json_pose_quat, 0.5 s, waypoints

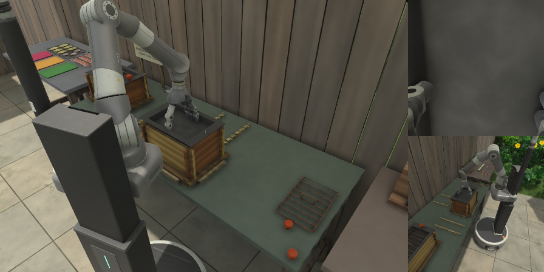R 479 18 231, -13 1 -99, 94 -30 -12, 136, tips 0 -67 182, 30 93 177, 0 93 177, -30 92 178. Base. Camera -545 -602 1016, 72 35 -59, 41 -91 -4
{"arm": {"position": [0.479, 0.018, 0.231], "rotation": [0.043, -0.806, -0.589, 0.047], "gripper": 0.136, "thumb": [0.000, -0.067, 0.182], "index": [0.030, 0.093, 0.177], "middle": [0.000, 0.093, 0.177], "ring": [-0.030, 0.092, 0.178]}, "base": [0.000, 0.000, 0.000]}

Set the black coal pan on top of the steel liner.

{"arm": {"position": [0.478, 0.018, 0.220], "rotation": [0.041, -0.806, -0.589, 0.046], "gripper": 0.152, "thumb": [0.000, -0.127, 0.152], "index": [0.030, 0.124, 0.158], "middle": [0.000, 0.126, 0.156], "ring": [-0.030, 0.127, 0.154]}}
